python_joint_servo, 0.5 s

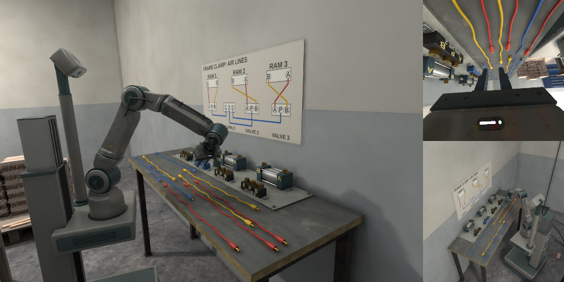R joints 22 24 -5 97 36 92 41, 482 -66 119, -15 71 -69, -98 -20 0, 23. Torso joints 341. Base. Camera 242 -1088 429, 27 94 -20, 96 -29 -4
arm.servo_j([0.387, 0.418, -0.092, 1.701, 0.629, 1.608, 0.716])
arm.gripper.move(0.023)
torso.move(0.341)
base.move(0.000, 0.000, 0.000)

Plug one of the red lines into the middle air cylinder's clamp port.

arm.servo_j([0.384, 0.407, -0.095, 1.687, 0.630, 1.628, 0.731])
torso.move(0.291)
